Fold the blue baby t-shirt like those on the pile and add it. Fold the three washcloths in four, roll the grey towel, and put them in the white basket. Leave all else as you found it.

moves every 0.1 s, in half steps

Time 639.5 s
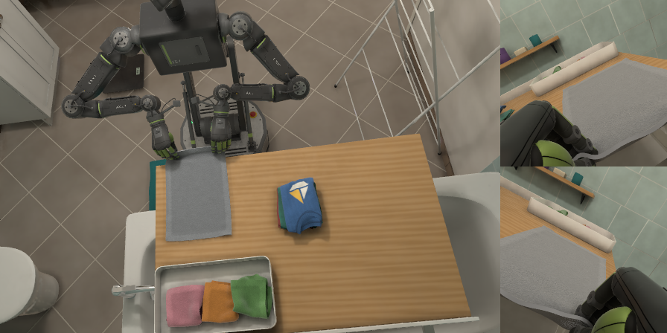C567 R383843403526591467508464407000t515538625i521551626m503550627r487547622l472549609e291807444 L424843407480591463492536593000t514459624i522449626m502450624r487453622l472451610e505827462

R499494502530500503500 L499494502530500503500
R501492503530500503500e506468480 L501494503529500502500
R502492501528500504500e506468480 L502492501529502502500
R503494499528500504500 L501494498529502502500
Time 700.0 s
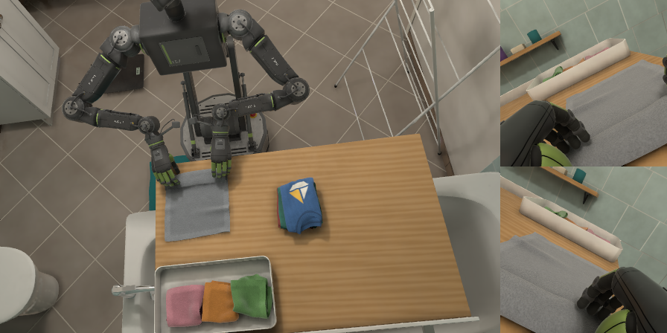C567 R386842380527591468511464407043t515518624i521575626m504576625r488576622l472578609e296803438 L425841385482591462489536593042t515482625i521425625m504425625r487424622l472422609e503814450

Rt500505500i500494500m500495500r500495500l500496500 Lt500494499i500505500m500505500r500505500l500505500
Rt500504500i500494500m500494500r500495500l500495500 Lt500494499i500505500m500505500r500505500l500505500
Rt500504500i500494500m500494500r500495500 Lt500495500i500504500m500505500r500505500l500505500
Rt500504500i500494500m500495500r500495500l500495500 Li500505500m500505500r500505500l500505500
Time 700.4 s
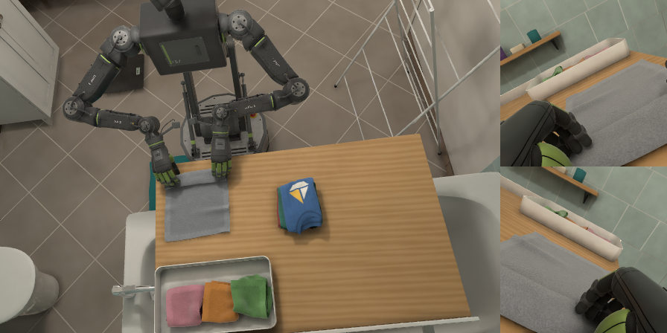C567 R386842380527591468511464407030t515523624i521567626m504569626r488569622l472572609e296803438 L425841384482591462489536593028t515474624i521431625m504432625r488431622l472429609e503814450

Rt500504500i500494500m500494500r500495500l500495500 Lt500497500i500505500m500505500r500505500l500505500
Rt500505500i500494500m500494500r500495500l501495500 Lt500495500i500505500m500505500r500505500l500505500
Rt500505500i500494500m500494500r500494500l501494500 L501498503i500505500m500505500r500505500l500505500
Rt500505500i500494500m500494500r500494500l500494500 Lt500496500i500505500m500505500r500505500l500505500
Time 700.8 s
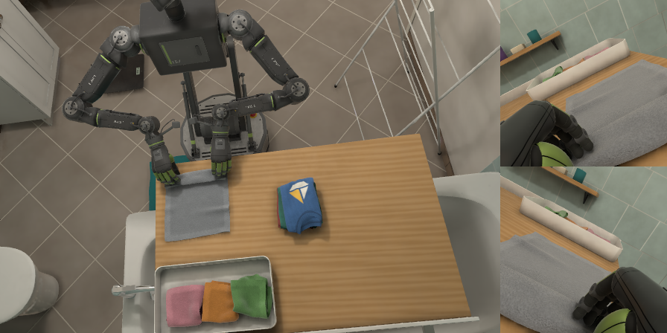C567 R386842380527591468511464407018t516528625i521560626m504562626r488563622l473566609e296803438 L425841385482591462489536592017t516470625i521437625m504438625r487437622l472436609e504814450

Rt499505500i500494500m500494500r500494500l500495500 Lt499495500i500505500m500505500r500505500l500505500
Rt499505500i500494500m500494500r500494500l500495500 Lt499495500i500505500m500505500r500505500l500506500
Rt500506499i500493499m500493499r500494499l500494500 Lt500495500i500505500m500505500r500505500l501506500
Rt500506500i500493499m500493499r500494499l500494500 Lt500495500i500505500m500506500r500506500l501506500
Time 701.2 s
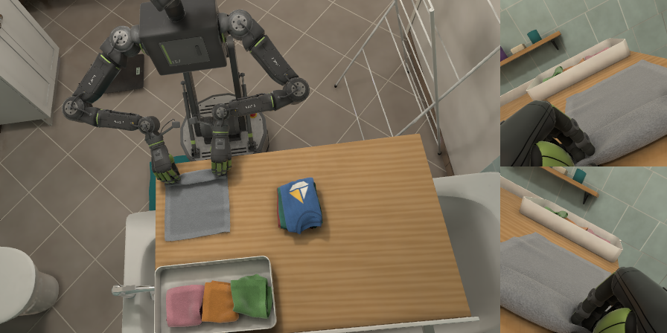C567 R386842380527591468511464408007t515533625i521553626m504556626r488556622l472559609e296803438 L425841385482591462489536592007t515465625i521443626m504443626r487442622l472443609e504814451

Rt500506500i500493499m500493499r500494500l500494500 Lt500494500i500506500m500506500r500506500l500506500
Rt500502499m500493499r500495500l500494500 Lt500494500i500506500m500507499r500506500l500505500
Rt500510497i500493498m500495498r500494500l500494500 Lt500492499i500508498m500508498r500506499l500505500
Rt502526490i498486494m501491495 Lt500488496m500506497r500506499
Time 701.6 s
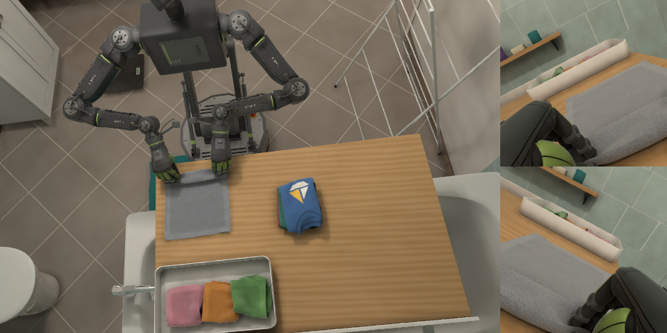C567 R386842380527591467511463408004t515532625i521550625m504552627r487550622l472551610e296803438 L425841385482591462489536592003t515465626i521448626m504446627r487449622l472449610e504814450

Rt504540482i497480490m501489493 Lt502472489i499514494m501509495
Rt505543478i498477488m501487492 Lt504458479i498520490m501513493
Lt505454476i497522489m502514493
hold
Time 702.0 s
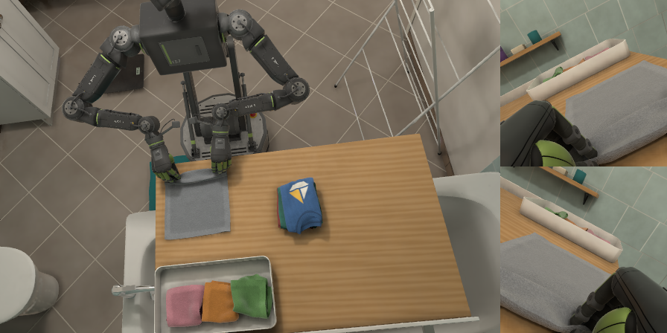C567 R386842380527591467511463408001t515536625i521551626m501552626r487549623l472549610e296803438 L425841385482591462489536592000t516463626i522448626m503449626r487453622l472451609e504814450

R498500504i497476488m504487493 L501500503i497524488
hold
hold
L499498502
R501498503
